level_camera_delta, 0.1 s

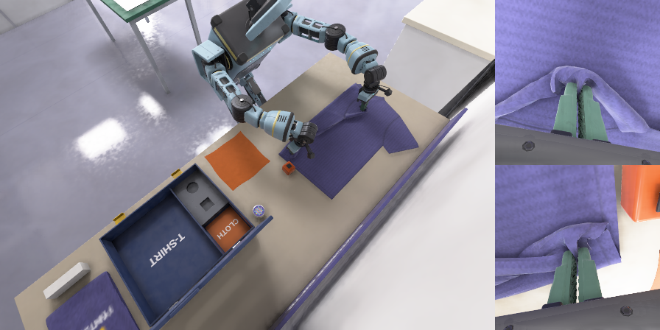R 164 1010 584, -18 97 18, -74 -1 -67, 5. L 565 1001 828, 10 99 -10, -73 0 -68, 5. Base. Camera 1850, -6 89 45, 100 6 0

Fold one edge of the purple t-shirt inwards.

R502505499500500500502 L501509497499500499502 B500500500
